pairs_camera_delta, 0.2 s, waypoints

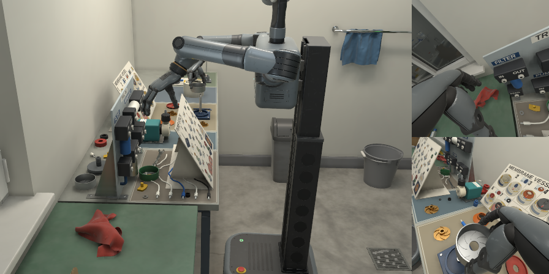R -47 -290 2523, 21 97 14, -83 25 -49, 51, tips 16 2 124, 28 95 126, 6 45 63, -14 43 56. L -160 -105 1615, -2 91 41, 90 -17 40, 96, tips 17 13 122, 29 -106 123, 6 -107 125, -18 -107 121. Base. Camera 949, 1 -91 -41

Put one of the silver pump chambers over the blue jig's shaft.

R: position x=+12 y=+12 z=-16 rotation rx=-0.3 ry=+0.3 rz=-0.6 grip=-16 thumb thumb_x=+3 thumb_y=+20 thumb_z=+0 index index_x=-2 index_y=-20 index_z=+1 middle middle_x=+0 middle_y=+0 middle_z=+0 ring ring_x=+0 ring_y=+0 ring_z=+0 | L: position x=+0 y=+0 z=+0 | base forward=+0 left=+0 turn_left=+0.0
